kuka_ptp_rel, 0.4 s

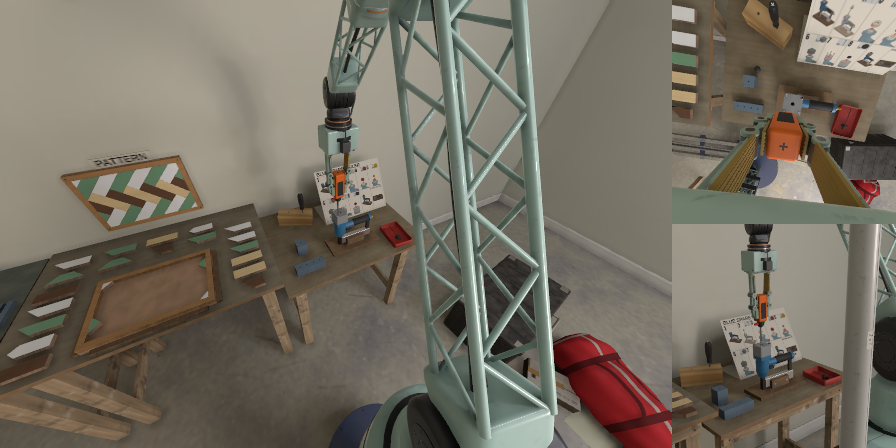R joints 4 32 98 0 49 -14, 803 -61 378, 1 0 -100, 17 -99 1, 41. Torso joints 150. Base. Head -18 41. Camera 59 184 867, 72 -23 -66, -30 -95 0

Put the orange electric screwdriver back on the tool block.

PTP_REL {A1 -0.02, A2 -1.69, A3 -1.97, A4 0.52, A5 3.66, A6 -0.74}
GRIP(32.5)
